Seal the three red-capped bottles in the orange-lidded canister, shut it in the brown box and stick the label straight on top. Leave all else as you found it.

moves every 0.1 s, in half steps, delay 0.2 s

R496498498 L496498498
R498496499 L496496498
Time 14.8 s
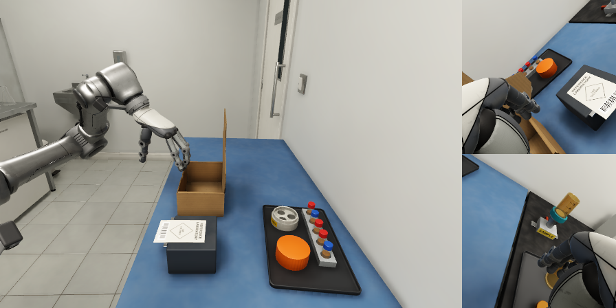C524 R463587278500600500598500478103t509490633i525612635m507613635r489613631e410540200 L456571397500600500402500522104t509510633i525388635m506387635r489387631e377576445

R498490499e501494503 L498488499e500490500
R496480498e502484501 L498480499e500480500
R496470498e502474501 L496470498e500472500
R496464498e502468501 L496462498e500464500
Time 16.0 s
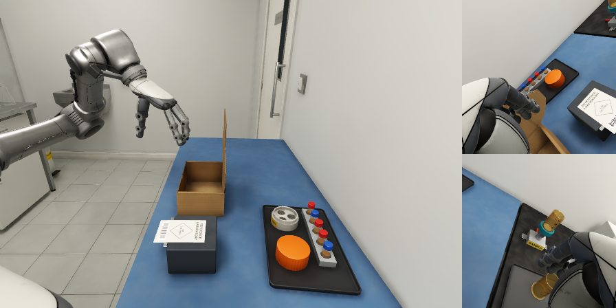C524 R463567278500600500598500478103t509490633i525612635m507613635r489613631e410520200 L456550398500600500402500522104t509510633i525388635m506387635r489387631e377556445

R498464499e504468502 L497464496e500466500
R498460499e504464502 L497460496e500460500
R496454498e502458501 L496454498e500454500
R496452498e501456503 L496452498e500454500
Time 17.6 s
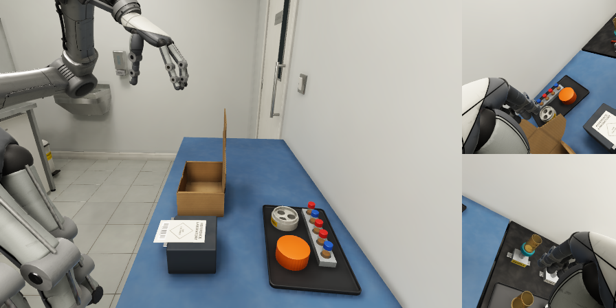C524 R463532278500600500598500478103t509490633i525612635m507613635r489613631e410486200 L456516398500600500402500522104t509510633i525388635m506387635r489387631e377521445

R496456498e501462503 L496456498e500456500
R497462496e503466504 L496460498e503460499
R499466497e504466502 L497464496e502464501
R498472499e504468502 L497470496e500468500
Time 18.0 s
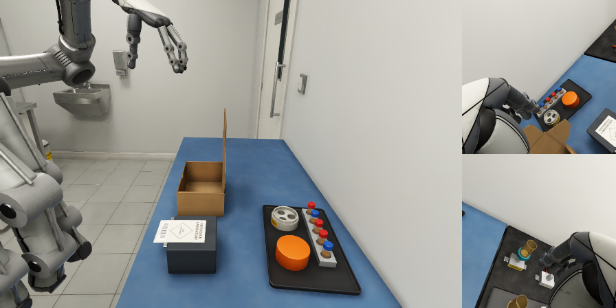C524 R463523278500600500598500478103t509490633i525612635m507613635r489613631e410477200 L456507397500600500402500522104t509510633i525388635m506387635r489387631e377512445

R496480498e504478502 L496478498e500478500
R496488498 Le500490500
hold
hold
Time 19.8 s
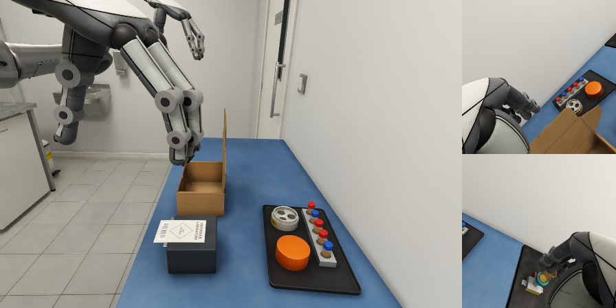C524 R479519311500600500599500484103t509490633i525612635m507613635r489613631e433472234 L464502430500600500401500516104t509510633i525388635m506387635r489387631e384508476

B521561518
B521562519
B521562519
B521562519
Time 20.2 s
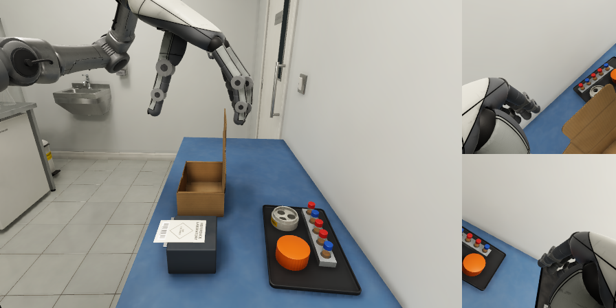C524 R493519343500600500599500489103t509490633i525612635m507613635r489613631e450472264 L472503461500600500401500511104t509510633i525388635m506387635r489387631e388508503

B521562519
B520560519
B519557518
B518553516
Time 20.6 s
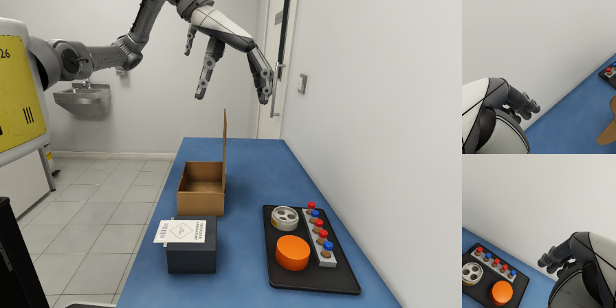C524 R504519377500600500600500495103t509490633i525612635m507613635r489613631e467472296 L476503494500600500400500505104t509510633i525388635m506387635r489387631e391508531

B517550515
B516545514
B514540512
B512534510
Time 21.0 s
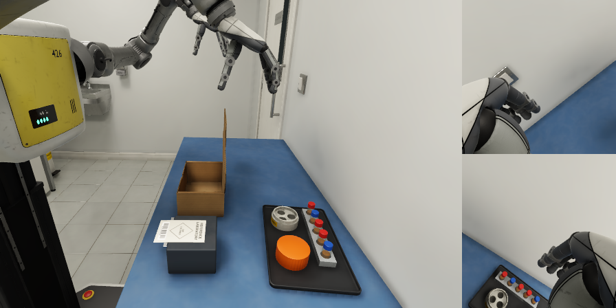C524 R512519407500600500600500500103t509490633i525612635m507613635r489613631e478472322 L479503522500600500400500500104t509510633i525388635m506387635r489387631e392508554

B510528509
B507521507
B505514504
B503507502
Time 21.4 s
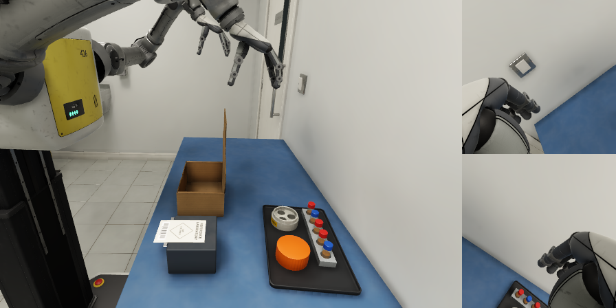C524 R517519425500600500600500503103t509490633i525612635m507613635r489613631e485472337 L480503540500600500400500497104t509510633i525388635m506387635r489387631e392507567

hold
hold
hold
hold
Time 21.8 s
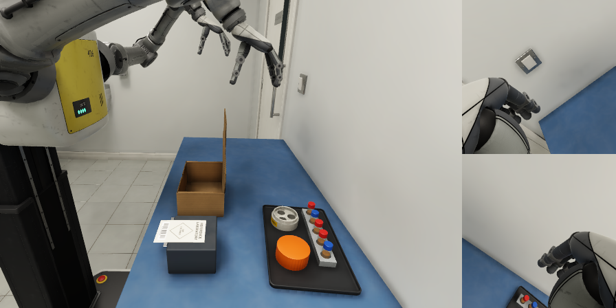C524 R518519428500600500600500503103t509490633i525612635m507613635r489613631e486472340 L480503542500600500400500497104t509510633i525388635m506387635r489387631e392507569

hold
hold
hold
hold
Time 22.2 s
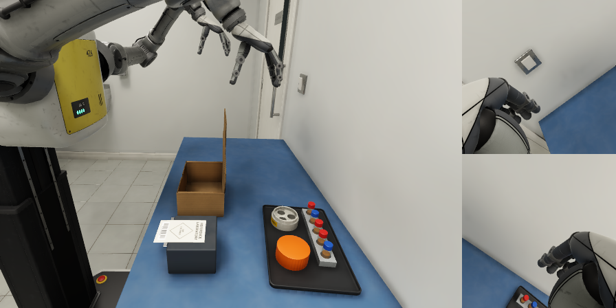C524 R518519429500600500600500503103t509490633i525612635m507613635r489613631e486472340 L480503543500600500400500497104t509510633i525388635m506387635r489387631e392508569

hold
R493500501504500502500
R487506509507498508500
R476514517514496513500e504512497
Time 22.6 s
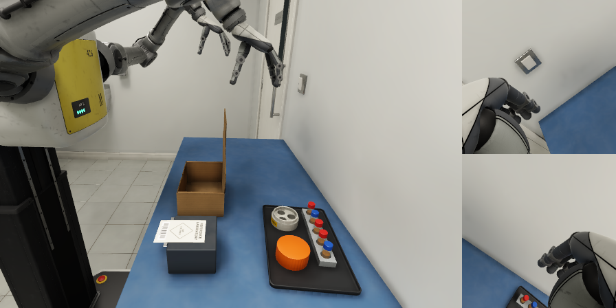C524 R518519428500600500600500503103t509490633i525612635m507613635r489613631e486472340 L480503542500600500400500497104t509510633i525388635m506387635r489387631e392508569

R466518526521494521500e503514490
R451516532531494528500e505524485
R441512540538496536500e507532481
R431504547547498545500e507538477
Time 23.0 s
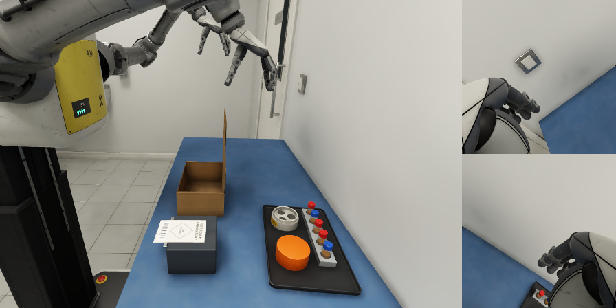C524 R511522434487598512599512507103t509490633i525612635m507613635r489613631e487475338 L480503542500600500400500497104t509510633i525388635m506387635r489387631e392508569

R426490553555500553500e506544469
R425468555562506561500e505548471
R433446552567514569500e503554466
R452420546570520576500e502560463
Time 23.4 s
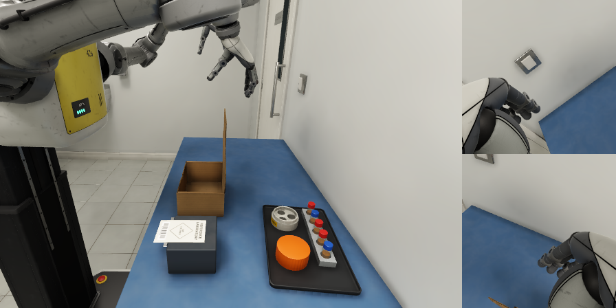C524 R496521447456579544590540517103t509490633i525612635m507613635r489613631e487483332 L480503542500600500400500497104t509510633i525388635m506387635r489387631e392508569

R479398534573528584500e499564460
R516384517574538591500e496566458
R562384496573546597500e492568456
R607394471571554602500e489574457
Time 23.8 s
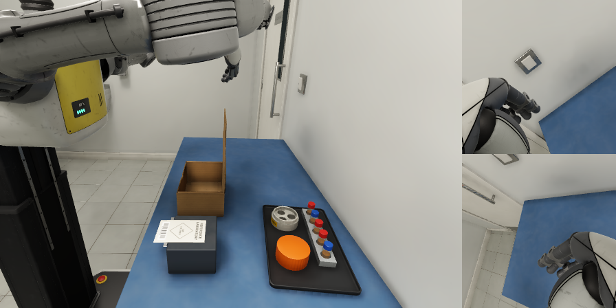C524 R487500458440515578561572533103t509490633i525612635m507613635r489613631e487494324 L480503542500600500400500497104t509510633i525388635m506387635r489387631e392508569

R648420444566562611500e487578458 Le500498500
R677450421566564631500e484584464
R688486403570560655500
R676532396574552666500
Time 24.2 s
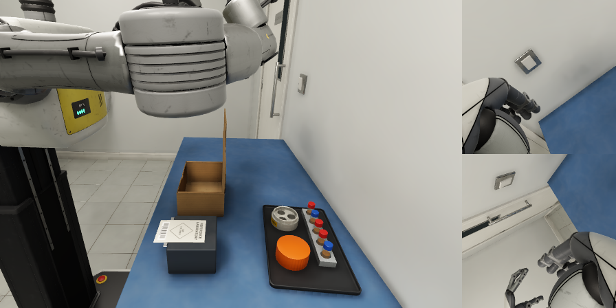C524 R515477451494444582517581556103t509490633i525612635m507613635r489613631e484508315 L480503542500600500400500497104t509510633i525388635m506387635r489387631e392508569

R651578393576546665500
R622620392576544661500
R588652400574542655500
R554672410569542648500
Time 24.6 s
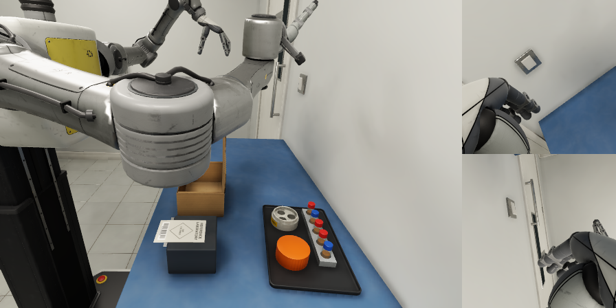C524 R555488428585464538471527592103t509490633i525612635m506613635r489613631e481526312 L480503542500600500400500497104t509510633i525388635m506387635r489387631e392508569

R523680420561544638500
R499680424549548625500
R483670425533550613500e479532488
R470652428522548599500e485514486
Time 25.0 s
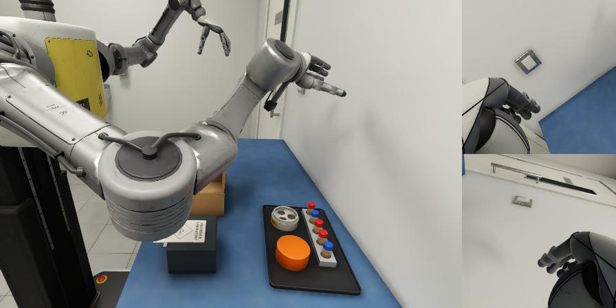C524 R565528408584552512509464593103t509490633i525612635m506613635r489613631e475541310 L480503542500600500400500497104t509510633i525388635m506387635r489387631e392508569

R459628432513546584500e488510488
R452606442508542572500e491510491
R454582453505536560500
R458562462502528547500
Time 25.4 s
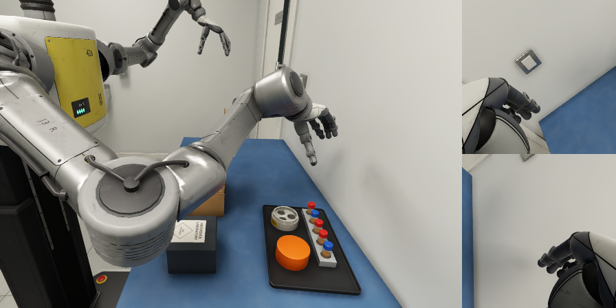C524 R557561393534594502561476575103t509490633i525612635m506613635r489613631e471545307 L480503542500600500400500497104t509510633i525388635m506387635r489387631e392508569

R466544473500520533500
R477526483499514521500
R487510490499508511500
hold
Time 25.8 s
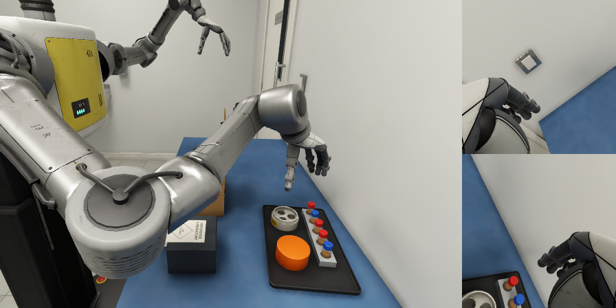C524 R548574387503600500579497561103t509490633i525612635m506613635r489613631e470546306 L480503542500600500400500497104t509510633i525388635m506387635r489387631e392508569

hold
hold
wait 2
R497498496
hold
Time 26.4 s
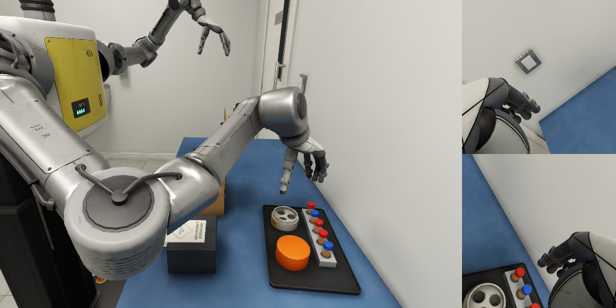C524 R547575386500600500580500559103t509490633i525612635m506613635r489613631e470546306 L480503542500600500400500497104t509510633i525388635m506387635r489387631e392508569

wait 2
Rm500499500
Ri498500500m499487501r500493501
Ri495500500m498454486r499465497
R496496498i493500500m499443464r499435471
Ri494500499m501453451r500443448
Rm502479463r500470446
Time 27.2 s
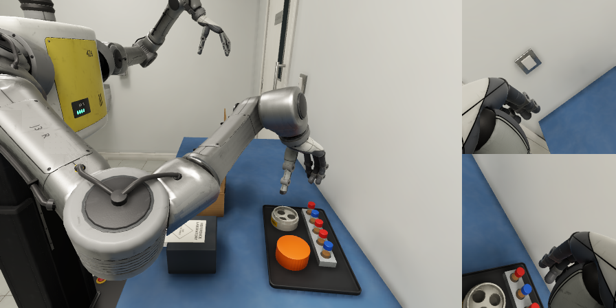C524 R546575386500600500580500559084t509490633i520612635m505568621r489574626e470546305 L480503542500600500400500497104t509510633i525388635m506387635r489387631e392508569

Rm501494483r501493473
Rm501498493r501499493
Rm500500495r501500496
R506508505t501505501i499500500
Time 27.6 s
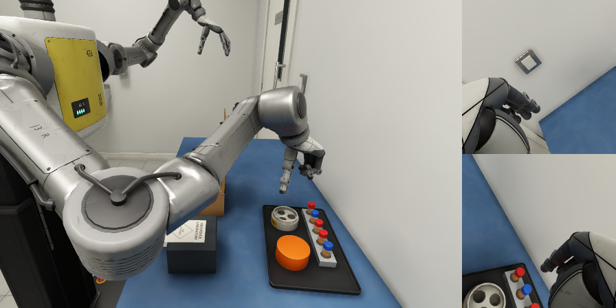C524 R546575386500600500580500559071t509490633i517608636m507547584r489543576e470546305 L480503542500600500400500497104t509510633i525388635m506387635r489387631e392508569

R526524524t501508501i499496500
R545542541t502511501i500493500
R559554553t502511500i500491499
R564560557t501509499i500491499
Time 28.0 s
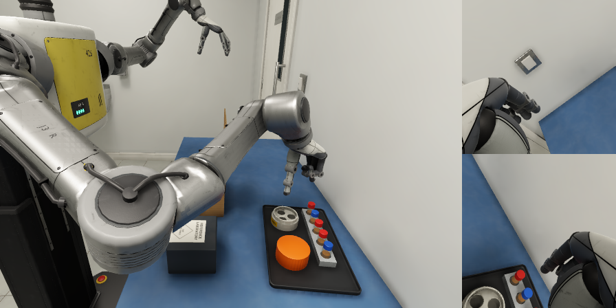C524 R552580391500600500580500560061t510498634i516603636m507547580r489544572e473548312 L480502542500600500400500497104t509510633i525388635m506387635r489387631e392508569

R562560556t502509500i500492500
R547558545499498497500t500508500i500491500m500500499r500500499
R527552526t500501500i500499500m500499500
R513538510t500501500i500498500m500500501
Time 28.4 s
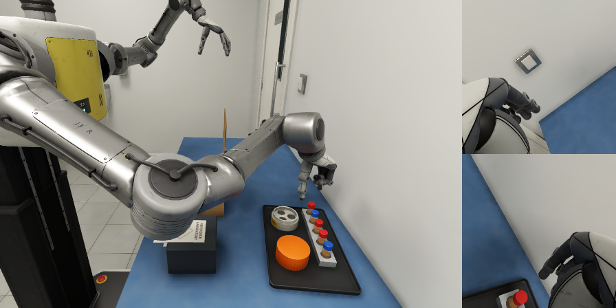C524 R565593402499600500580501560043t512510634i516592636m507547580r490544571e479550329 L480503543500600500400500497104t509510633i525388635m506387635r489387631e392508569

R504518502i500501500m500500501
Rr500500501
hold
hold
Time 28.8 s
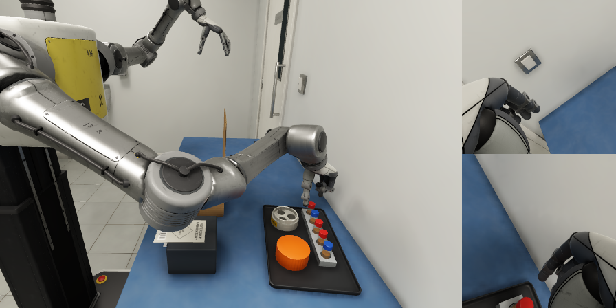C524 R567598404500600499580500560042t512511634i516591635m507547581r490544571e479552332 L480503542500600500400500497104t509510633i525388635m506387635r489387631e392508569

R498514499502502501500t500501500i500497500
R500528500t501504500i500493500
R498528499t501507500i500490500
R498520499t501509500i500489500
